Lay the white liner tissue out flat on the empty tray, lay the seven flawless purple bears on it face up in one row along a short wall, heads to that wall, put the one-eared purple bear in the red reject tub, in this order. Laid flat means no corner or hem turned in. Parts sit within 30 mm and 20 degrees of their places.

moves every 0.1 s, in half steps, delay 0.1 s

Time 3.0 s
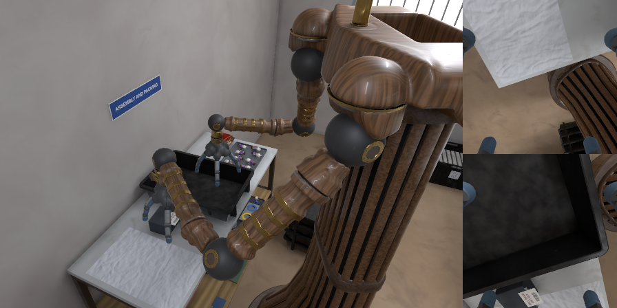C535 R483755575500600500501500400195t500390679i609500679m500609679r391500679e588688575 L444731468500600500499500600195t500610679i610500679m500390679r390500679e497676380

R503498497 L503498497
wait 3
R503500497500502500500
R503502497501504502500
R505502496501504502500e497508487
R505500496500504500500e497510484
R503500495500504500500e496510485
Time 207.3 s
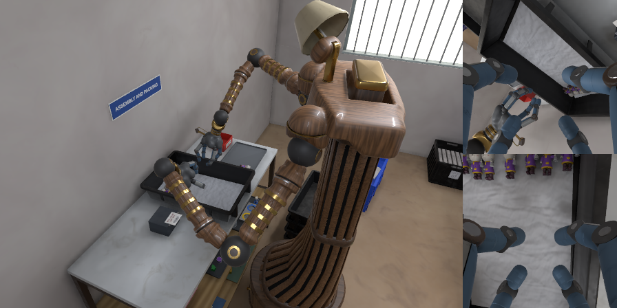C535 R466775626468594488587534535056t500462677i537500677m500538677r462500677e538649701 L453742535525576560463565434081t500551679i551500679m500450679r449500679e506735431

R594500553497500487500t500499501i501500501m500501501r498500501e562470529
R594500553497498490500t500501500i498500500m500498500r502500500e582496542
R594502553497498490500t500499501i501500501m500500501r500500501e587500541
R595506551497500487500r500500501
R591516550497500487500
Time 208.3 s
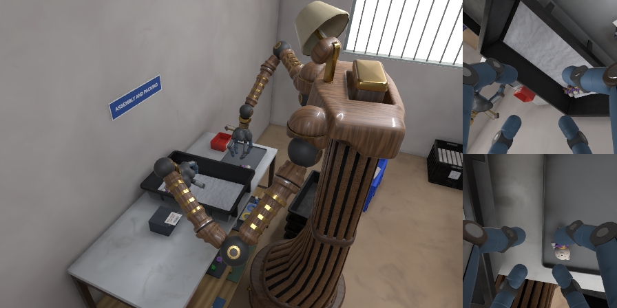C535 R515786654487598482592518534056t500462679i538500679m500538679r462500679e576643716 L453742536525576560463565434081t500551679i551500679m500450679r449500679e506735431

R546552522
R523542507499500496500
R509524498
hold
hold
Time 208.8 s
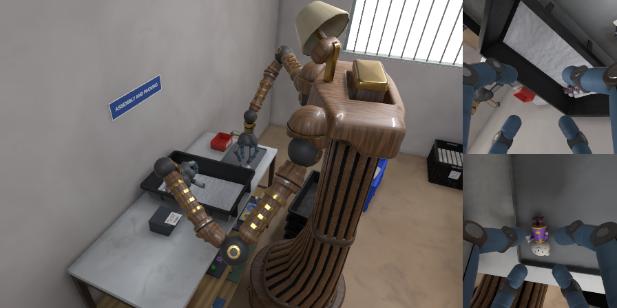C535 R524797658492598481593514534056t500462679i538500679m500538679r462500679e580650718 L453742536525576560463565433081t500551679i551500679m500450679r449500679e506735431

hold
hold
hold
R500498497
hold
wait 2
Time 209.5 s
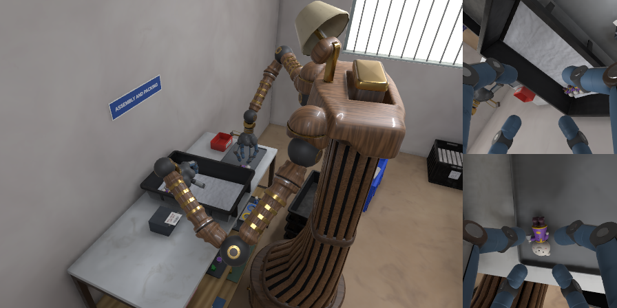C535 R524797657492598481593514534056t500462679i538500679m500538679r462500679e580650718 L453742536525576560463565433081t500551679i551500679m500450679r449500679e506735431

R500514497501492502500
R501528494503486500500
R500540490502488499500
R498546488500492500500
R498540491
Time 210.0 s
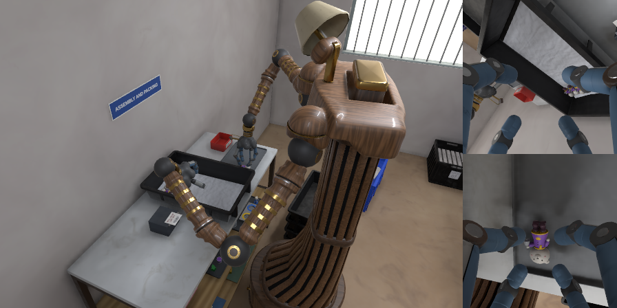C535 R523804656494598481590514541056t500462679i538500679m500538679r462500679e576655718 L453742536525576560463565433081t500551679i551500679m500450679r449500679e506735431

R501528494501498502500
R502514496
hold
hold
Rt500504500i497500500m500497500r503500500
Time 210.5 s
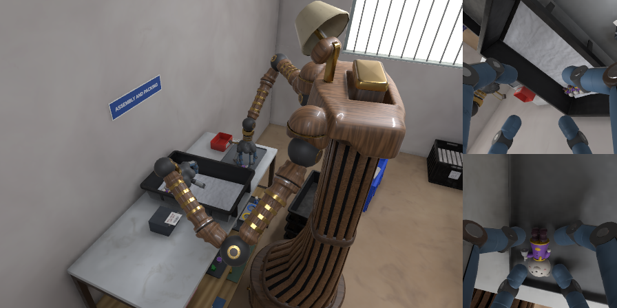C535 R523809655493598482589514543056t500462679i537500679m500537679r462500679e574662718 L453742536525576560462565433081t500551679i551500679m500450679r449500679e506735431

Rt500509500i491500500m500491500r509500500
Rt500513500i488500500m500488500r512500500
Rt500513500i487500500m500487500r513500500
Rt500504499i497500499m500498499r503501499
Rt500502497i496499497m499494496r507502496
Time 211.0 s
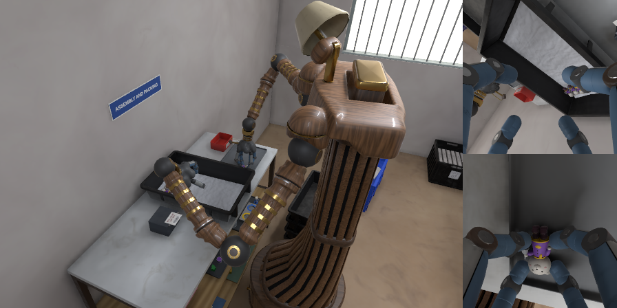C535 R523809655493598482589514543039t500472681i529501681m501531681r468499681e574662718 L453742536525576560463565433081t500551679i551500679m500450679r449500679e506735431

Rt500503496i495499496m499493495r507502495
Rt500502497i496499497m498493496r506502496
Rt500502499i497500498m498495498r505502497
Rm497495498
hold
R503494500t500503499m497494498r506502498
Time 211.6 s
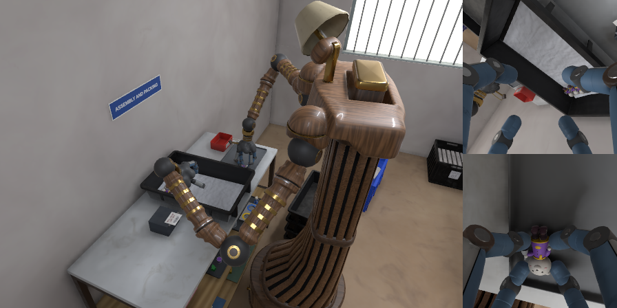C535 R523810655493598482589514543040t500471679i529500678m502531679r468499679e574662718 L453742536525576560463565433081t500551679i551500679m500450679r449500679e506735431

R502476506i496500498r507502497
R498456517500504500500m497494497
R485448538502518496500e507446497
R471452559501536492500e531472503
R459464574501550489500e547510511
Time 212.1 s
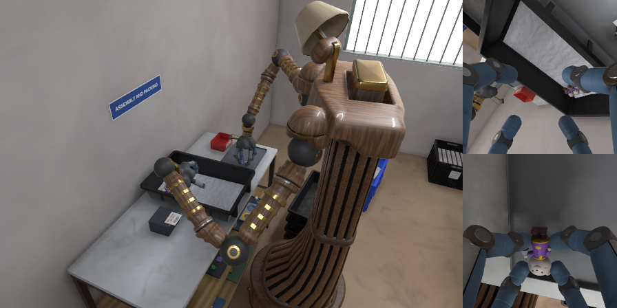C535 R521802660493598483592513537040t500471679i529501678m501531679r468499679e576654718 L453742536525576560463565433081t500551679i551500679m500450679r449500679e506735431

R453478582503558487500e540530511
R451486583504562489500i497499499e518526506
R450486584505562491500e518536506
R448484583505562491500e505532503
R453486582507562492500
